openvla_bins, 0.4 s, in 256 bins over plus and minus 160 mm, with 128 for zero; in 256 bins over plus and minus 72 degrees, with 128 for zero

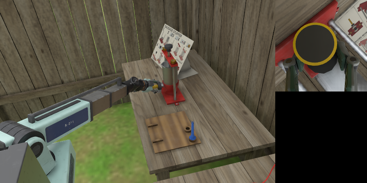R 129 -32 1529, 70 4 72, -22 -94 26, 52. Base. Camera 936, -13 -81 -57

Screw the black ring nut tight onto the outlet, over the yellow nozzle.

128 129 128 120 129 128 181 128 128 128
